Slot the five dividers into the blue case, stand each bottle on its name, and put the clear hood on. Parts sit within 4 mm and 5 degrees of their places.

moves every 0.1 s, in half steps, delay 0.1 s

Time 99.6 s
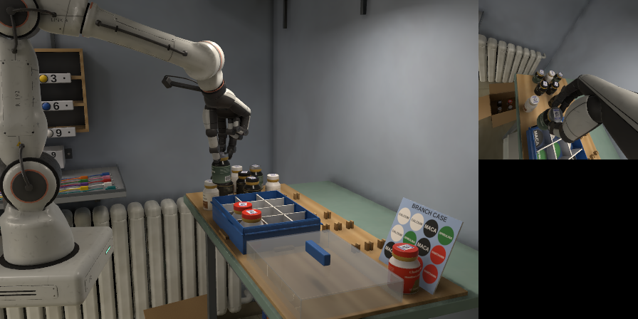C513 R485567557500600501539499592032t521538677i534592678m508591678r486561579l469560572e381479495

R534502409498502500500
R528500425
R519500442
R513502459
R507502475
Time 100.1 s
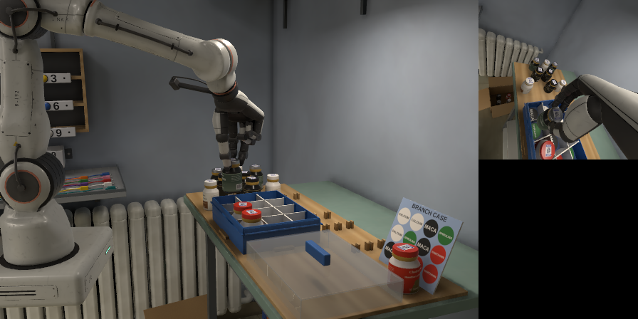C513 R493568537500600501540499592032t521538677i534592678m508591678r486561579l469560572e384479495

R503500488
R500498496498502500500
hold
hold
hold
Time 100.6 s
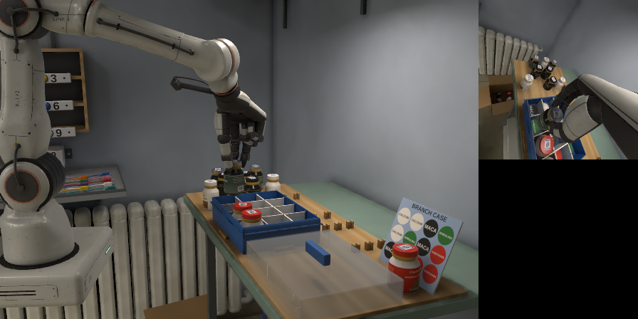C513 R493568535500600500540500591032t521538677i534592678m508591678r486561579l469560572e385479495

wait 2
R500508500
R502520500502500502500
R502536500
R500544498502500500500
R498542500
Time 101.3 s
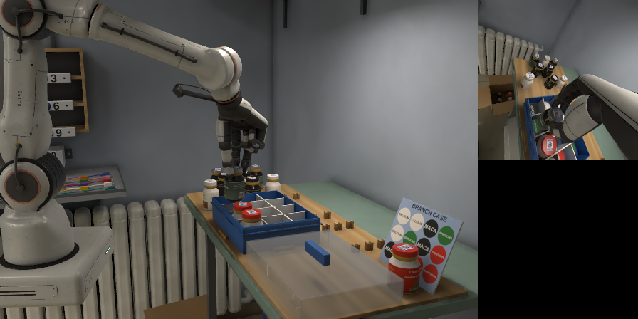C513 R494574536499600501540500591032t521538677i534592678m508591678r486561579l469560572e387479495

R498536498
R498542498
R498552498
R498550498
R498540500
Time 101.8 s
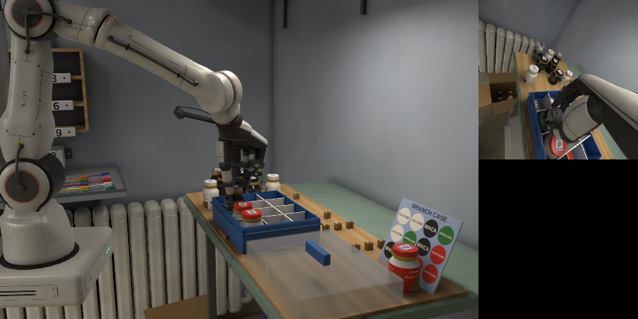C513 R494586536499600501540500591032t521538677i534592678m508591678r486561579l469560572e392479496

R498528500
R498518498t502514497i498491498m500495498
R498508498t501505499i499497499m500498499
Rt500499500i500501500m500501500
Rt500499500i500501500m500501500
